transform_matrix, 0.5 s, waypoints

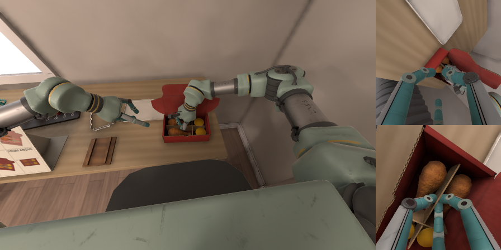R 485 -29 52, 3 26 -97, 99 -11 0, 4, tips 0 -12 147, 9 5 147, -7 5 147. L 468 169 189, 29 -50 -82, 89 -18 42, 59, tips 0 17 146, 13 -7 147, -70 -41 146. Base. Head -8 56. Camera 97 -8 628, 55 -7 -83, -13 -99 0
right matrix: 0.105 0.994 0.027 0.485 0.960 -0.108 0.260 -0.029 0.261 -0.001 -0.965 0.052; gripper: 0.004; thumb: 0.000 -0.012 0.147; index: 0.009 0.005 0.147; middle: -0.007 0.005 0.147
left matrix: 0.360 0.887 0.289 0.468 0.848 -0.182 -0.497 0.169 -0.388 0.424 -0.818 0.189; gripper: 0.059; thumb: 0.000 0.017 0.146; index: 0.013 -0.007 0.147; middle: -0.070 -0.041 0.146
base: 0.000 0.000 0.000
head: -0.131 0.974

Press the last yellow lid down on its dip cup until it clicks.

right gripper: 0.000; thumb: 0.000 0.000 0.141; index: -0.005 -0.003 0.138; middle: 0.005 -0.004 0.139
left matrix: 0.363 0.888 0.281 0.468 0.849 -0.191 -0.493 0.170 -0.384 0.418 -0.823 0.189; gripper: 0.060; thumb: 0.000 0.017 0.147; index: 0.014 -0.007 0.147; middle: -0.071 -0.041 0.146
head: -0.129 0.973
